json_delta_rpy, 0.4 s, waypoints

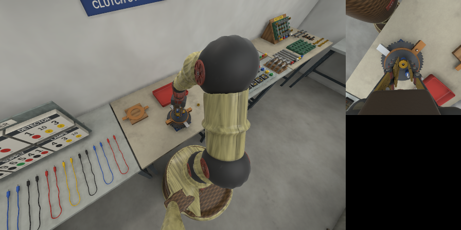R 403 -139 149, -1 0 -100, 73 68 -1, 25. Camera 33 152 880, 44 -30 -85, -55 -83 0

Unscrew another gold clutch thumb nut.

{"arm": {"position": {"x": 0.2, "y": -0.8, "z": 1.0}, "rotation": {"roll": 0.0, "pitch": 0.0, "yaw": -29.3}, "grip": 0.30}}
